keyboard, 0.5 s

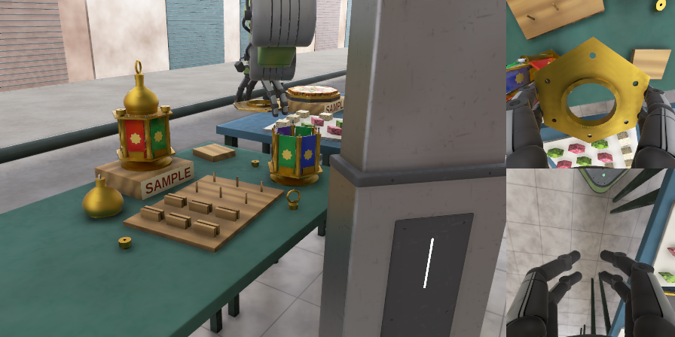R 625 219 1240, 0 100 0, -90 0 44, 28, tips 19 -22 146, 18 22 146, -18 22 146, -18 -22 146. L 21 241 1184, 0 100 1, -68 0 73, 126, tips 19 78 143, 18 -78 144, -18 -78 143, -18 79 143. Base. Camera 422, 0 34 94, 100 0 0

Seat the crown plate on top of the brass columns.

L> d71 f1 s68 e8 x2
